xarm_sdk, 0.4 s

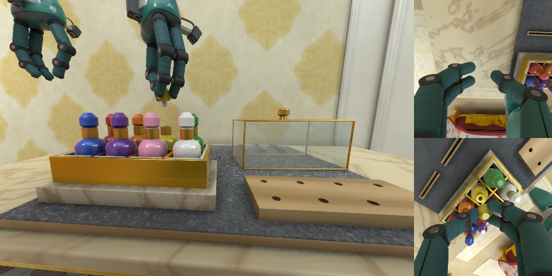R 417 104 967, -9 -6 -99, -69 -71 10, 10, tips 0 -14 144, 12 14 146, -12 13 146. L 465 373 1021, 1 -1 -100, 0 -100 1, 22, tips 0 20 145, 12 -19 146, -12 -19 147. Base. Head 5 8. Camera 182 9 919, 99 9 -14, 9 -100 0
right.set_servo_cartesian([416.8, 104.0, 966.8, 174.1, 1.3, -44.2])
right.set_gripper_position(68)
right.move_thumb(0.0, -13.5, 144.4)
right.move_index(11.5, 14.0, 145.8)
right.move_middle(-11.5, 13.5, 146.2)
left.set_servo_cartesian([465.0, 373.5, 1020.6, 179.6, -0.3, -0.3])
left.set_gripper_position(148)
left.move_thumb(0.0, 20.0, 145.4)
left.move_index(11.5, -19.0, 146.4)
left.move_middle(-11.5, -19.2, 146.8)
base.move(0.0, 0.0, 0.0)
head.move(5.0, 8.0)

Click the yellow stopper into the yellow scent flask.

right.set_servo_cartesian([418.0, 105.3, 963.0, 174.5, 1.4, -44.3])
right.set_gripper_position(0)
right.move_thumb(0.0, 16.5, 126.4)
right.move_index(11.5, -11.0, 133.8)
right.move_middle(-11.5, -11.1, 133.8)
left.set_servo_cartesian([464.8, 373.0, 1020.7, 179.6, -0.4, -0.3])
left.set_gripper_position(150)
left.move_thumb(0.0, 19.2, 145.3)
left.move_index(11.5, -19.5, 146.3)
left.move_middle(-11.5, -19.3, 146.8)
base.move(0.0, -0.1, 0.0)
head.move(4.9, 8.0)
